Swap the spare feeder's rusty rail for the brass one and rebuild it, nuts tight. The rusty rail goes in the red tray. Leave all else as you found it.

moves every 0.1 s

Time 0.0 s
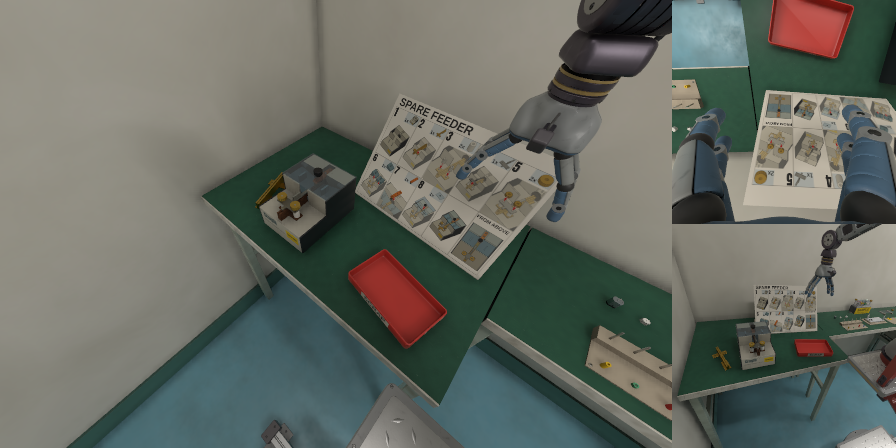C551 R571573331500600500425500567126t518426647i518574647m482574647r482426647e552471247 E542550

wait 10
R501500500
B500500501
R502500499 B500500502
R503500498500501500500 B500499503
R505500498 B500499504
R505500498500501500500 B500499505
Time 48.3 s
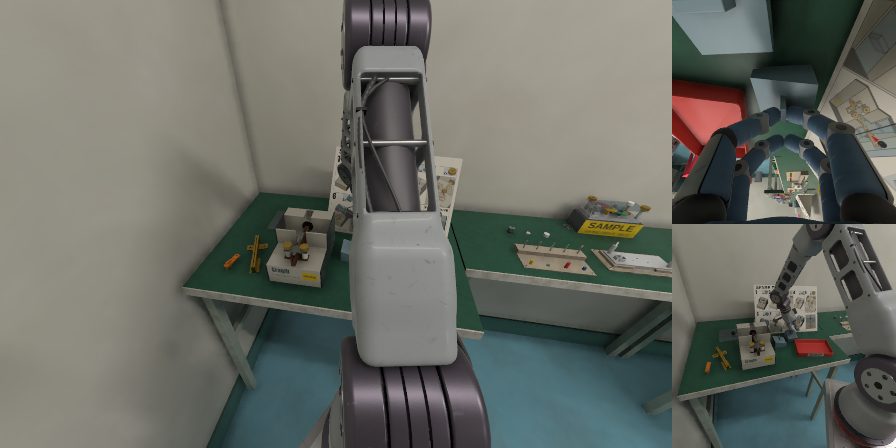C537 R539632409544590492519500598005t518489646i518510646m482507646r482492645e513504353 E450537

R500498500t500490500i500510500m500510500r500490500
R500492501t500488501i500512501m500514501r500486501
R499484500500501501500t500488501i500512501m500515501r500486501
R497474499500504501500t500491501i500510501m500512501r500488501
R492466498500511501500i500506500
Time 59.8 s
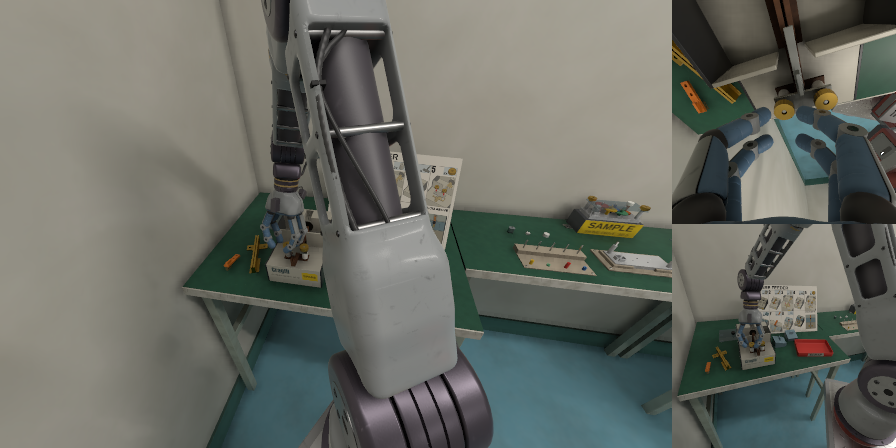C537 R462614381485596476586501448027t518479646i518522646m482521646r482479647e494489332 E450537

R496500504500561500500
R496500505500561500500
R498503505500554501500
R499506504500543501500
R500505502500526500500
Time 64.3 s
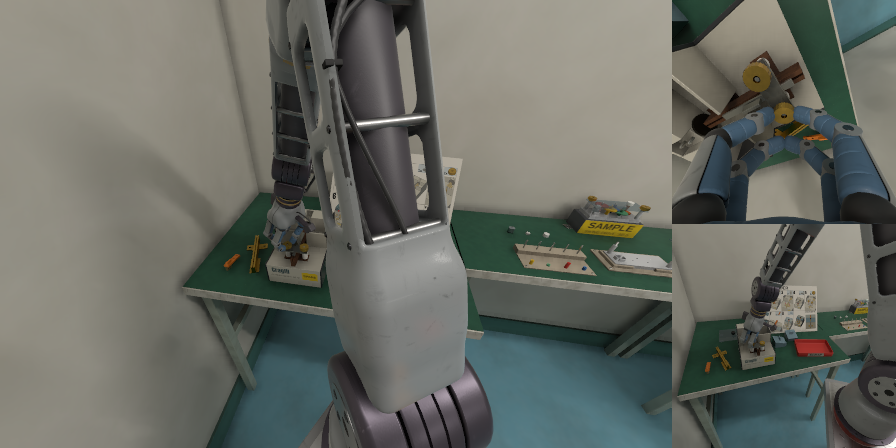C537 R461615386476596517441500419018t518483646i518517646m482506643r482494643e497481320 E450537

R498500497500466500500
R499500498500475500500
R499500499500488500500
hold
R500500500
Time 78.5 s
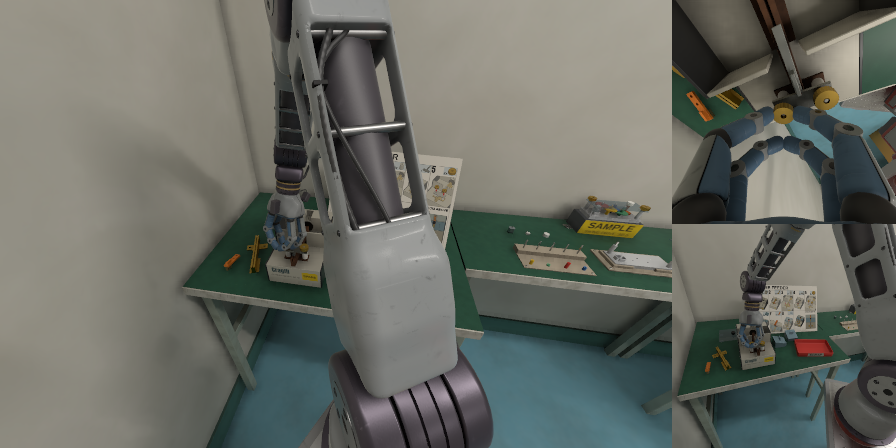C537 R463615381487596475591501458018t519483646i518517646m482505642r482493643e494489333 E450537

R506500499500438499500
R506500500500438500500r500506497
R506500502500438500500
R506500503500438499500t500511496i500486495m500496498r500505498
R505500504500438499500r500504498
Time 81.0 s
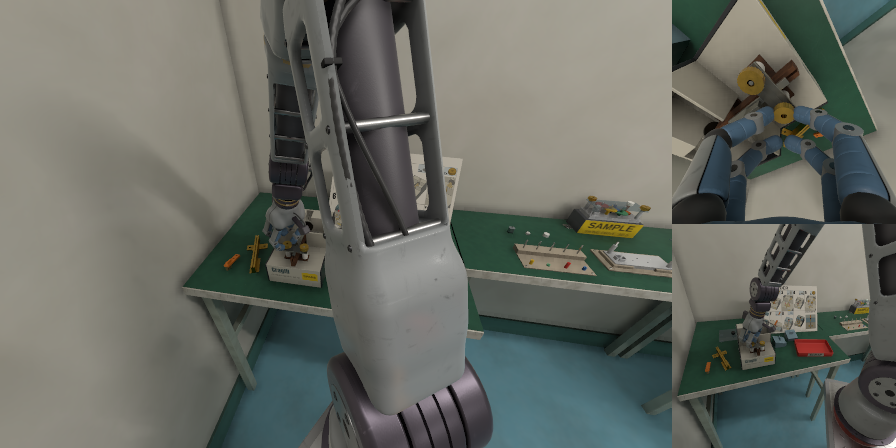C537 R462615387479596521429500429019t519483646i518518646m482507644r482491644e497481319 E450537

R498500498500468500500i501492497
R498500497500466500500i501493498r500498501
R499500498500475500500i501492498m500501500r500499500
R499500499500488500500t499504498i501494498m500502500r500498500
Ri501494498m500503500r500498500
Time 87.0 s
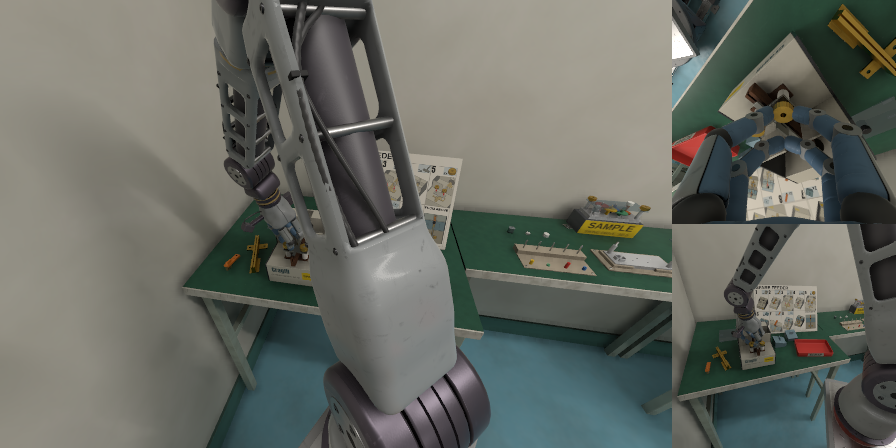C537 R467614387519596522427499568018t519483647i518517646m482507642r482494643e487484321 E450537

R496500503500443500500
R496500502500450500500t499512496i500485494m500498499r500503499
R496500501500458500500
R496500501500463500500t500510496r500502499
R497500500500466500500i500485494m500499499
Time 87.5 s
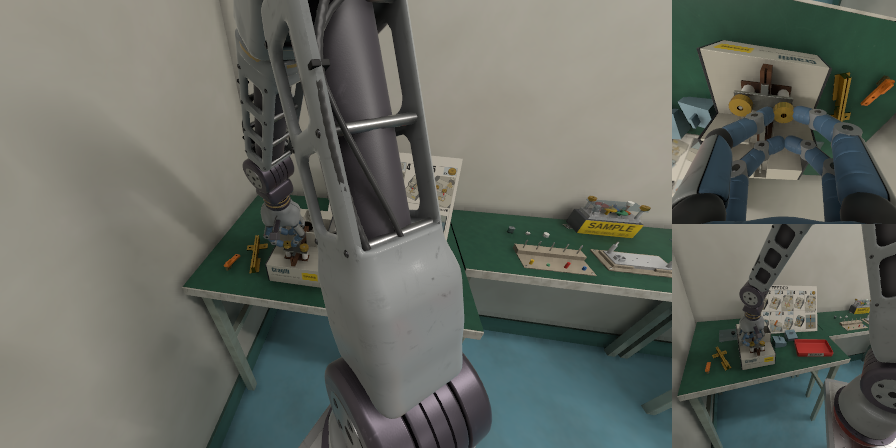C537 R464614388498596530400499495018t518483647i518517646m482507642r482494643e492481317 E450537

R497500499500468500500i500486495m500499500r500501500
R498500499500471500500t500510496
R497500499501472500500r500502499
R497500499500471500500r500502499
R497500499500470500500
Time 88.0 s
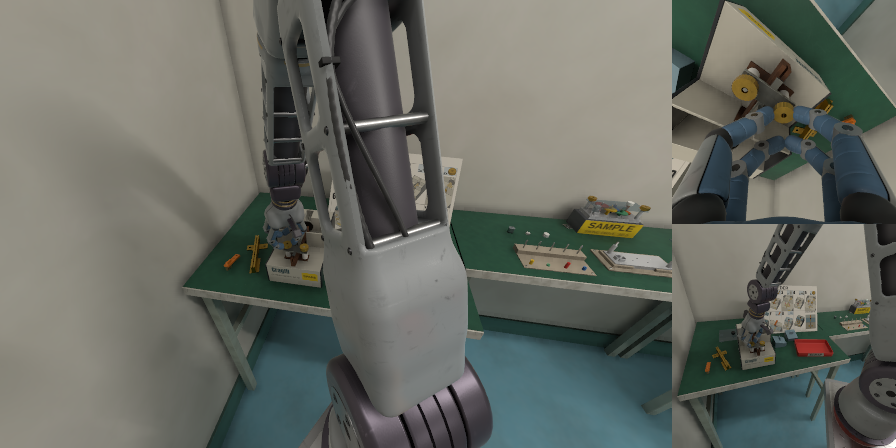C537 R462614387484595525416500446018t519483647i518517647m482508643r482494643e496481318 E450537

R498500499500470500500
R498500498500470500500t500509497r500501500
R498500498500469500500
R498500497500467500500
R498500497500469500500i500487496m500500499r500500499
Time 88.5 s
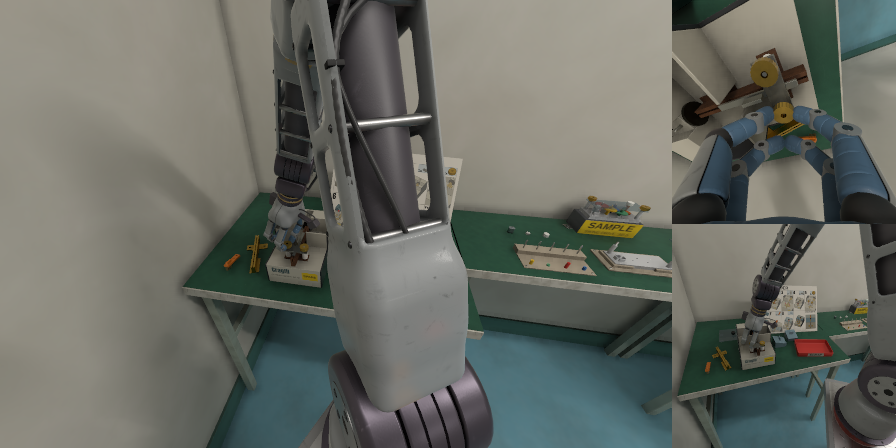C537 R461614386473595513456500410018t519483647i518517647m482508643r482493643e498482321 E450537

R499500498500480500500t500509497m500501500
Ri501488496r500499500
Ri501486495m500499500r500501500
Rt500510496i501485494m500498499
R500500500r500502499
R500499500i501486495
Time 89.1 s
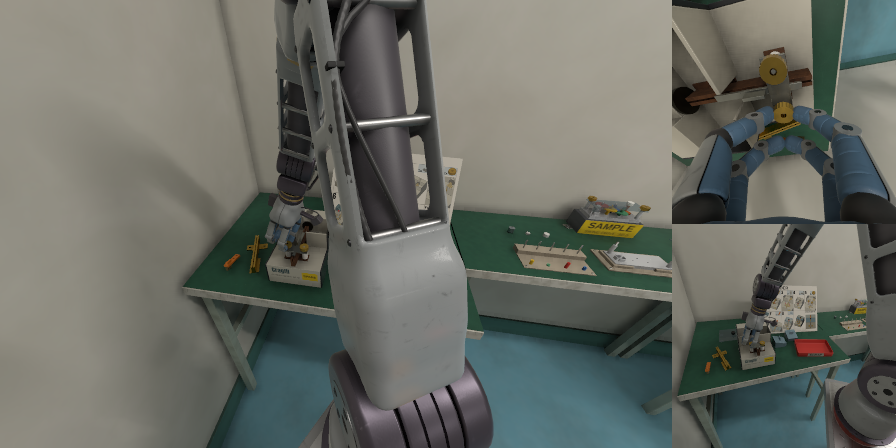C537 R461614385472596510467500406018t519483647i518517647m482508642r482493643e498482322 E450537

R500497500
R500496500
R500497500i501485494
hold
hold
R500493501500501500500
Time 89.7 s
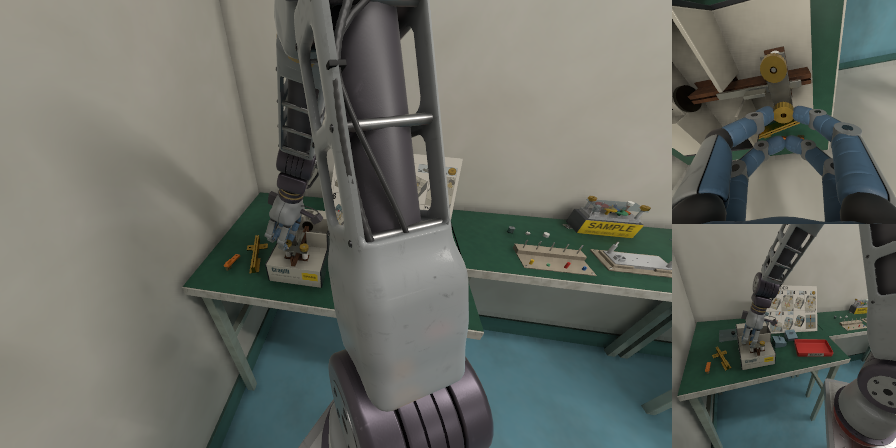C537 R461613385472596510467500406018t519483647i518517647m482508642r482494642e499482321 E450537

R500486502500504500500
R501484505501514500500t500511496i501484494m500498499r500502499
R502488508500526499500i501484494
R503490511500533499500i501485494
R503492514500536500500i501485494
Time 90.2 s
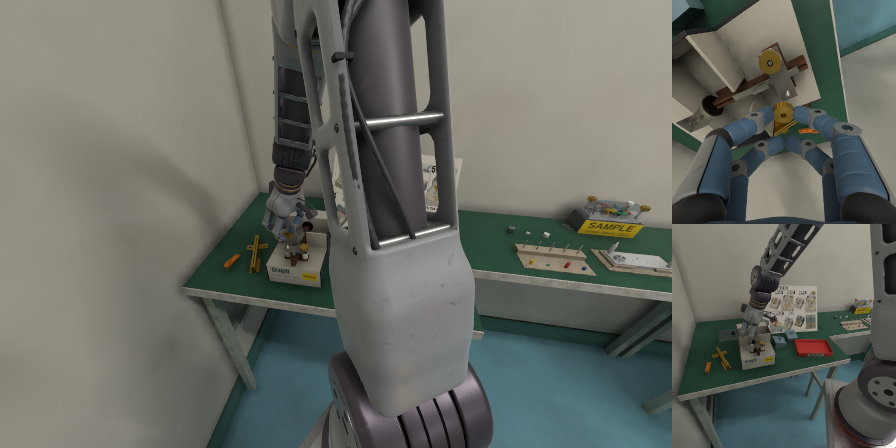C537 R462607389477596518439501421018t519483647i518517647m482507642r482494642e499479316 E450537

R503493515500536500500
R502495516500536500500
R503496517500537500500
R503496517500538500500
R503497518500539500500
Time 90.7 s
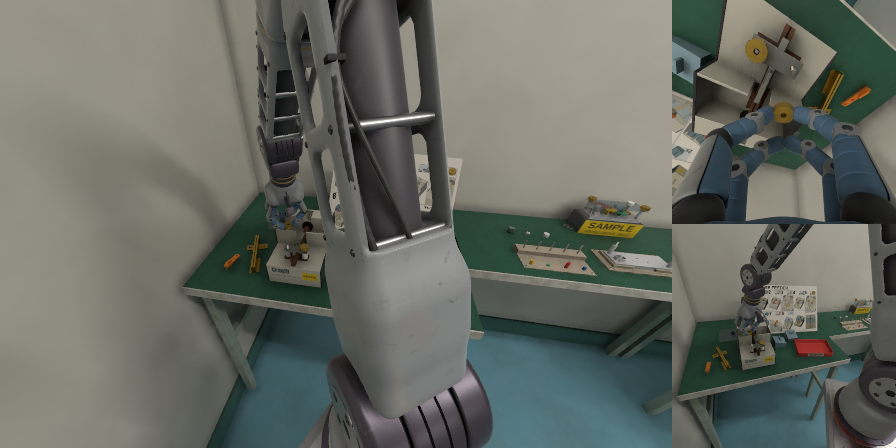C537 R464604397492596528404500473018t519483647i518517647m482507642r482494642e497480316 E450537

R504498519500540500500
R504498521500543500500
R504498523500549500500
R504499526501553500500
R505501527501555500500
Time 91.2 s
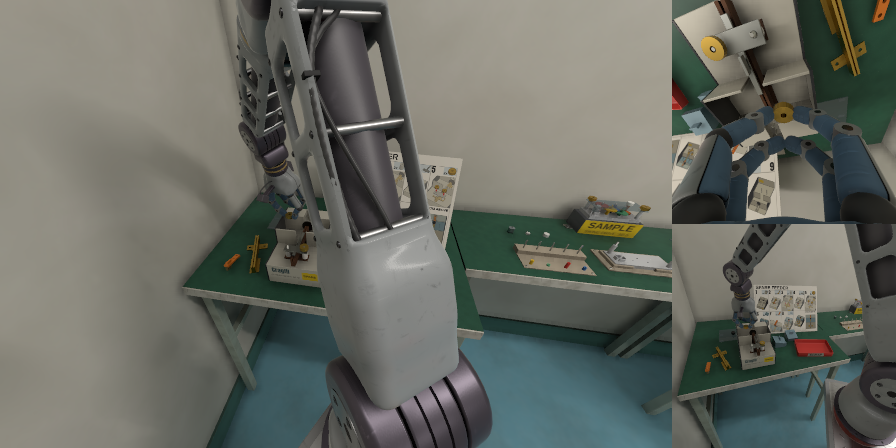C537 R466603408514596525414500550018t519483647i518517647m482507642r482494642e490486325 E450537

R505502526501555500500
R505504525500555500500
R505506522500553500500
R504509518501549500500
R502510512501539500500
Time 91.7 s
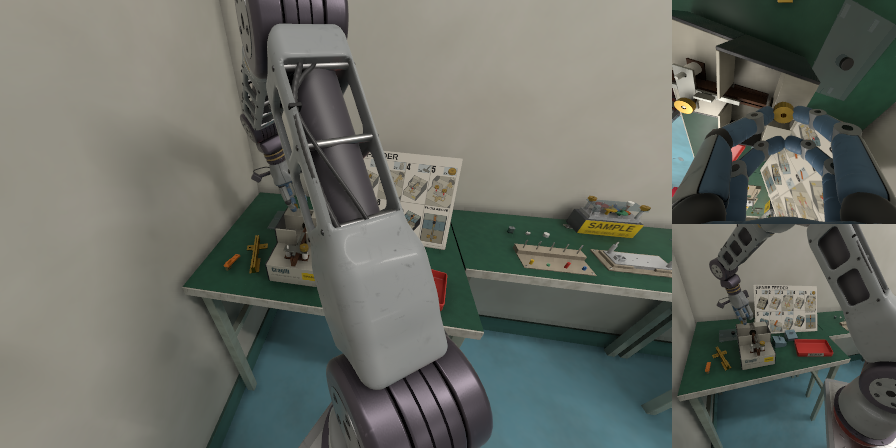C537 R469606419528596504490499599018t519483647i518517647m482507642r482494642e485499342 E450537

R501511507501524500500
R501510502500512500500
R500507500
R500505500
hold
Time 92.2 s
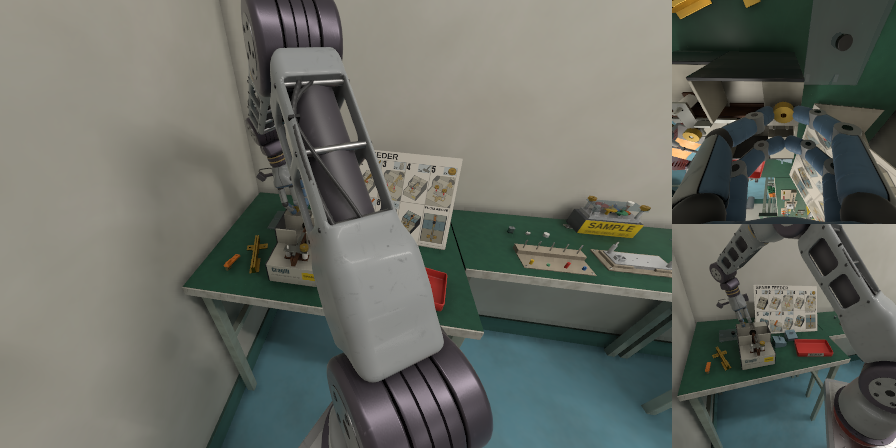C537 R470610421528596497513499599018t519483647i518517647m482507642r482494642e484504347 E450537

hold
Ri501485494
Ri501485494
Ri501485494
Ri501485494
Ri501484494
Ri501484494
Ri501485494
Ri501485494
Rt500506498i501490497m500499500r500501500
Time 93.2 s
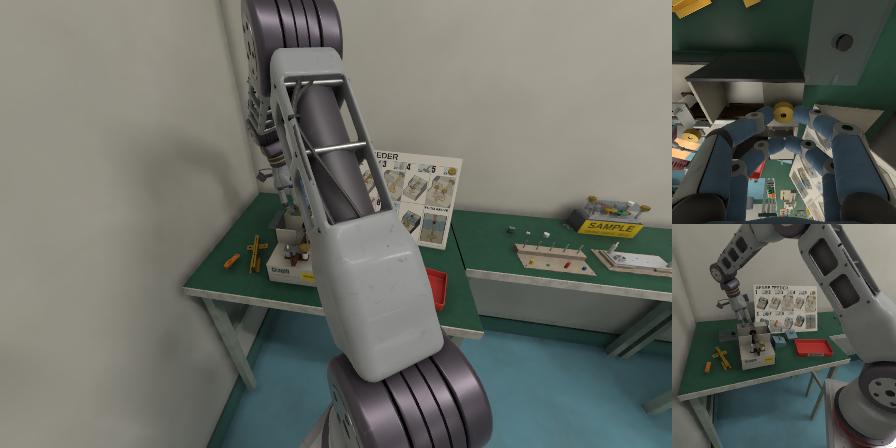C537 R470610421528596497513499599018t519483647i518517647m482507642r482494642e484504347 E450537

Rt500501500i500498500m500499500r500501500
Rt500499500i500501500m500501500r500499500
hold
R500500500t500499500i500501500m500501500r500499500
R500499500i500501500m500502500r500498500
R500496500t500496499i500504499m500504500r500496500
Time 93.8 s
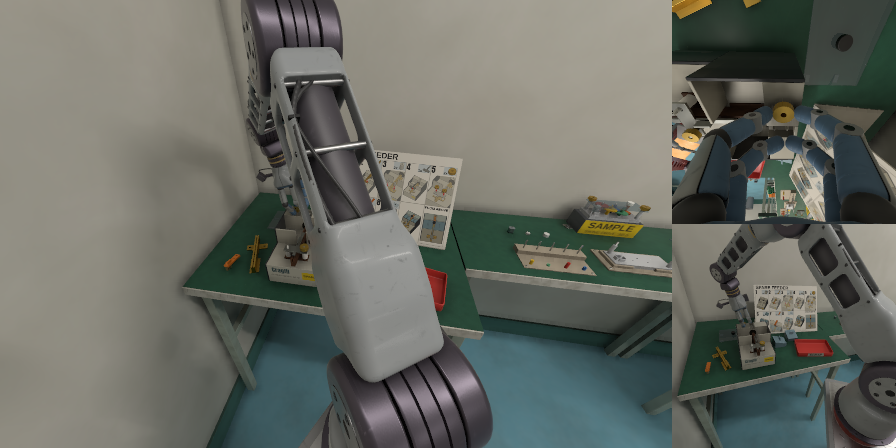C537 R470610421528596497513499599023t519480647i518519647m482509643r482492643e484504347 E450537

R500489500t500493499i500507499m500511502r500488502
R500485499500504500500t500492499i500509499m500516503r500483503
R500484496500512500500i500506500m500514503r500485503
R501487492500524500500t500497500m500509502r500490502
R502490485500538500500m500505501
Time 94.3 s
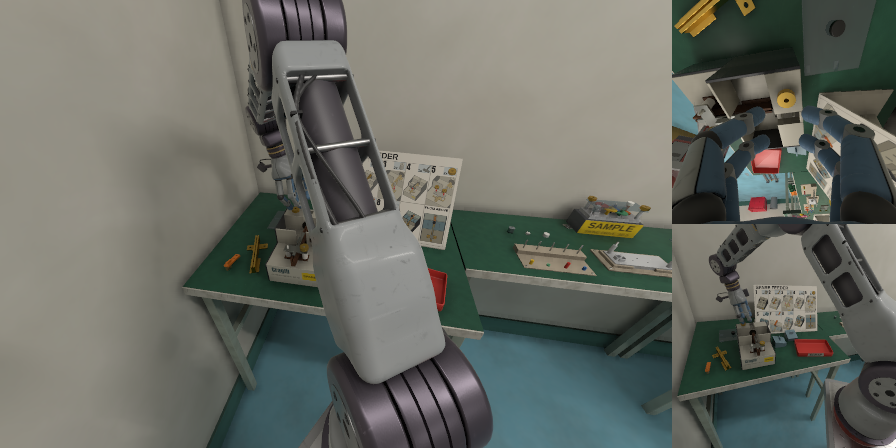C537 R470603418527596491536499593040t519472646i518528646m482526646r482474646e485502346 E450537

R502494480500549500500
R503497476500555500500
R504499474499557500500
R504500472499557500500
R504502472499557500500r500499500
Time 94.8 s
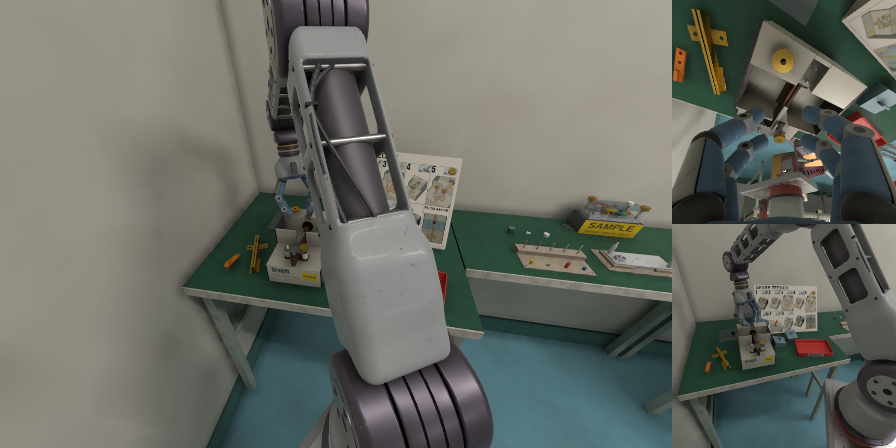C537 R471602405507596473597499523040t519471646i518528646m482528646r482473646e492498344 E450537

R503503472500557500500
R504504472499557500500
R504505471499557500500
R504506471500557500500
R503508472500557500500
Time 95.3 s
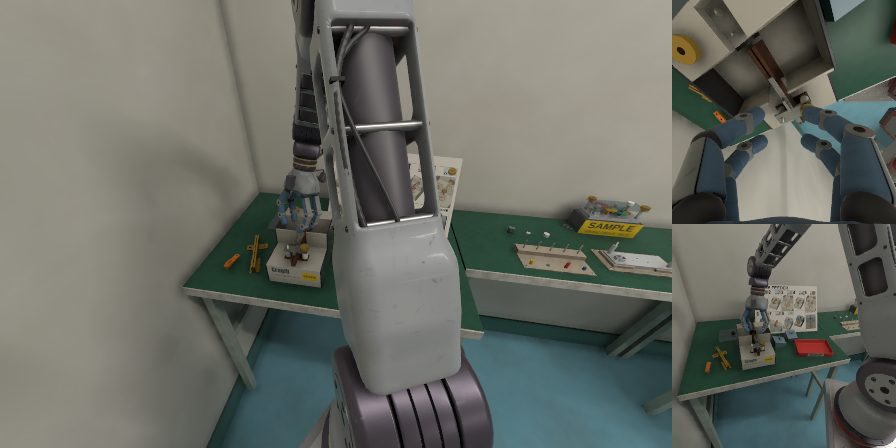C537 R472605391480596479571500429040t519471646i518528646m482528646r482472646e501488333 E450537

R502509474500556500500
R502511478500554500500
R502511482500547500500
R502510489500535500500
R501507495500521500500
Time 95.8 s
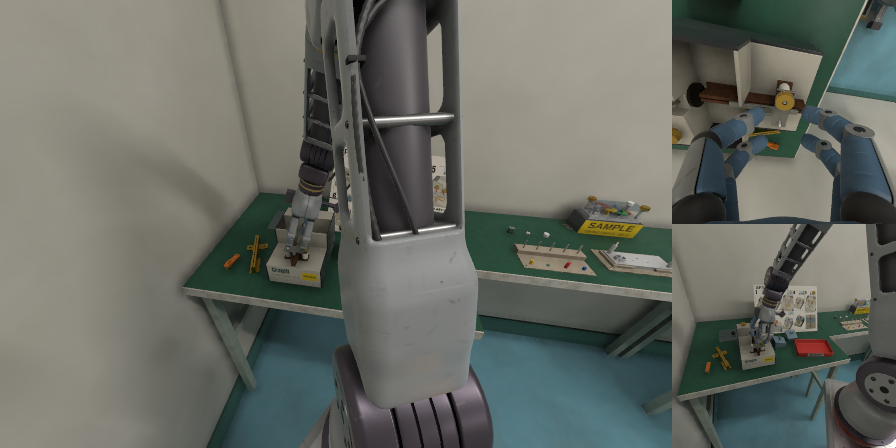C537 R472610383471596499502500400040t519471646i518528646m482528646r482472646e505481320 E450537

R500503498500509500500
hold
R500500500
hold
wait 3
R500505501501500500500t500502500i500498500m500498500r500502500
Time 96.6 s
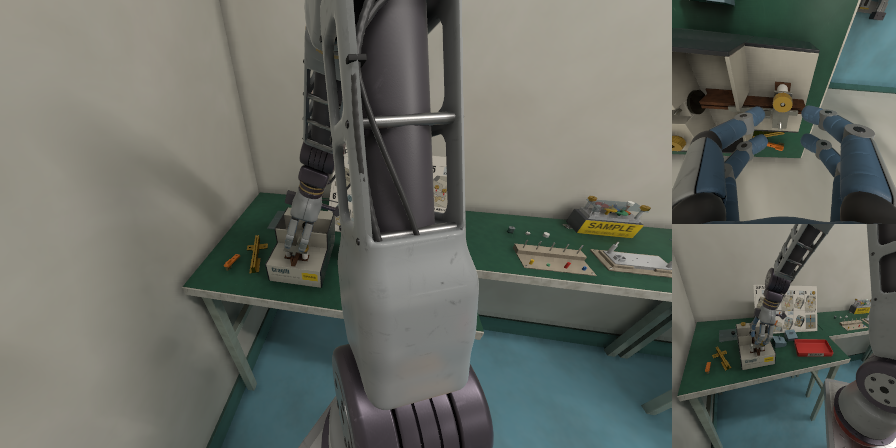C537 R472610382471596501494500400040t519471646i518528646m482528646r482472646e505480320 E450537

R500511501t500506500i500495500m500495500r500506500
R500513500t500509500i500491500m500491500r500509500
R500510500t500510500i500489500m500489500r500511500
R500506500t500501500i500498500m500498500r500503500
Rt500505499i500492498m500492498r500508498
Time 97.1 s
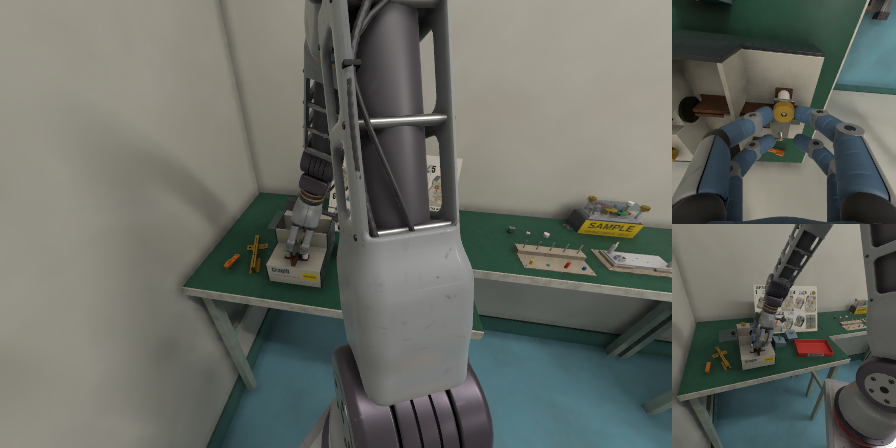C537 R472615382471596502494500400022t519481646i518519646m482518646r482482646e504482323 E450537

Rt500509496i500487495m500487495r500513495
Rt500512496i500484494m500485494r500515494
Rt500511496i500484494m500489496r500511496
hold
Rm500496499
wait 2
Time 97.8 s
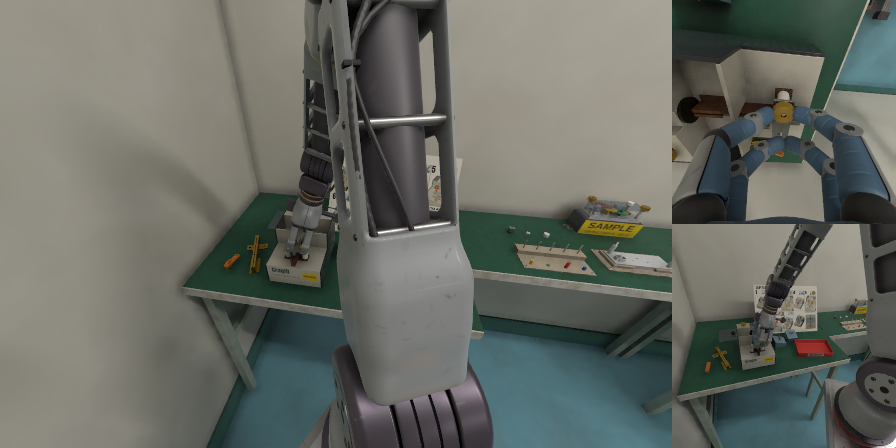C537 R472615382471596502494500400018t519483646i518517646m482506642r482494642e504482323 E450537

R500500499500488500500t500516494i500477491m500489495r500511495
R500500498501473500500t500517493i500475489m500487494r500512494
R501500497501458500500t500518493i500475489m500487494r500513494
R502500495500448500500i500474488
R503500495500443500500
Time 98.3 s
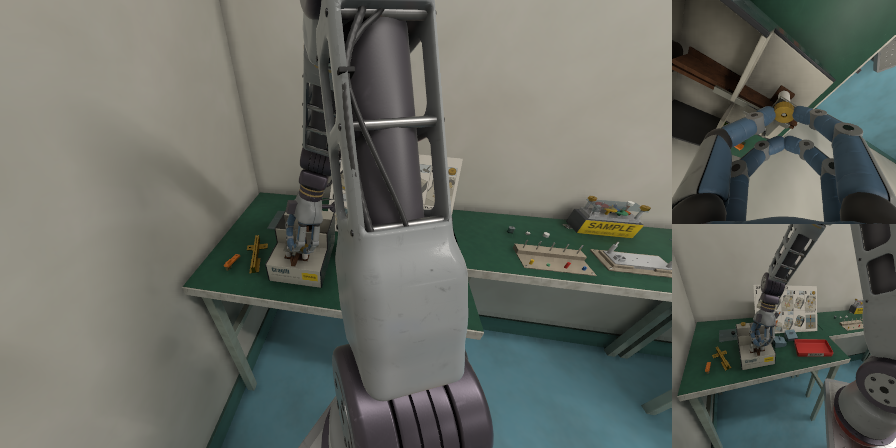C537 R473615380475596485554501416017t519484646i518517646m482506642r482495642e503484327 E450537

R504500496500441500500i500475489r500512494
R505500497500441500500t499516494i500476490m500489495r500511495
R505500498500441499500t499515494i500477490m500490495r500510495
R506500499500441500500i500478491m500491496r500509496
R506500500500442500500t500514494i500479491m500492496r500508496
